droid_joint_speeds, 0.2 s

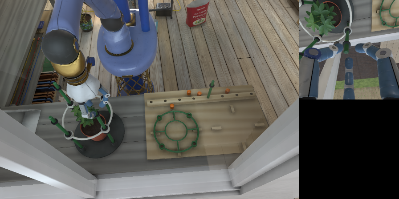R joints 10 29 13 64 -7 88 -49, 578 -20 340, 1 -1 -100, 63 78 0, 29, tips 0 -23 146, 19 11 146, -20 11 147. Torso joints 578. Base. Camera 918 180 887, -54 -3 -84, 5 100 -7

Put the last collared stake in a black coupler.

[-0.25, -0.23, 0.07, 0.14, 0.02, 0.10, 0.33, 0.79, 0.000, 0.000, 0.000, 0.000, 0.000, 0.000, 0.000, 0.000, 0.000, 0.000, 0.000, 0.000, 0.00]
